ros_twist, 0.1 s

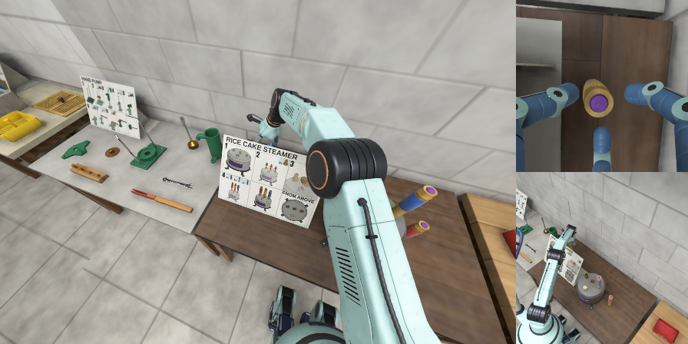R 590 410 167, 10 33 -94, 90 -44 -6, 48, tips 0 -32 147, 28 16 147, -28 16 147. Base. Camera 44 235 723, 56 20 -81, 34 -94 0

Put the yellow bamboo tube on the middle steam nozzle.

twist: {linear: {x: 0.007, y: 0.007, z: -0.049}, angular: {x: 0.00, y: 0.00, z: 0.00}}
gripper: {position: 0.049}
thumb: {thumb_x: 0.000, thumb_y: 0.000, thumb_z: 0.000}
index: {index_x: 0.000, index_y: 0.000, index_z: 0.000}
middle: {middle_x: 0.000, middle_y: 0.000, middle_z: 0.000}
cmd_vel: {linear: {x: 0.000, y: 0.000}, angular: {z: 0.00}}
